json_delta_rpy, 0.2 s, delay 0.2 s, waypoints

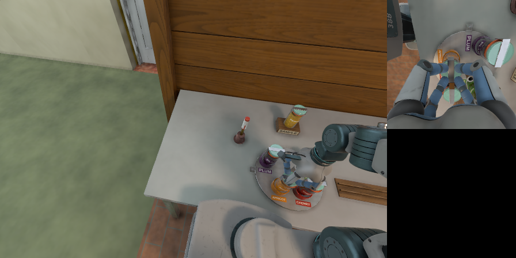R 306 -123 142, 0 0 -100, 73 -68 0, 26, tips 0 -23 157, 23 0 157, 0 23 157, -23 0 157. Base. Camera 10 180 757, 56 13 -82, 23 -97 0

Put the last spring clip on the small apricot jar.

{"arm": {"position": {"x": -0.2, "y": 0.0, "z": 7.4}, "rotation": {"roll": 0.3, "pitch": 0.1, "yaw": -0.1}, "grip": 0.19, "thumb": {"thumb_x": 0.0, "thumb_y": -1.9, "thumb_z": 0.6}, "index": {"index_x": 1.8, "index_y": 0.0, "index_z": 0.4}, "middle": {"middle_x": 0.0, "middle_y": 1.6, "middle_z": 1.0}, "ring": {"ring_x": -1.5, "ring_y": 0.0, "ring_z": 0.5}}, "base": {"forward": -0.2, "left": 0.0, "turn_left": 0.0}}
